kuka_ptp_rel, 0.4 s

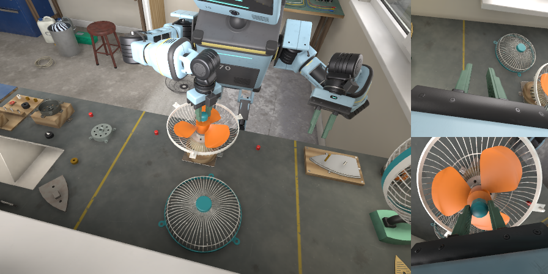R joints 135 19 -85 91 -77 98 -158, 503 -51 217, 0 1 -100, -79 62 0, 33. L joints 93 50 -22 117 -117 101 28, 564 316 296, 69 -15 -71, -21 -98 0, 30. Torso joints 343. Base. Camera 1091 65 797, -64 -11 -76, -22 97 4

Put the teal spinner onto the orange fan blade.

R: PTP_REL {A1 -0.70, A2 -0.05, A3 -0.35, A4 0.25, A5 -0.63, A6 -0.58, A7 0.12}
R: GRIP(0.0)
L: PTP_REL {A1 0.00, A2 -0.04, A3 -0.04, A4 -0.11, A5 -0.04, A6 -0.04, A7 -0.06}
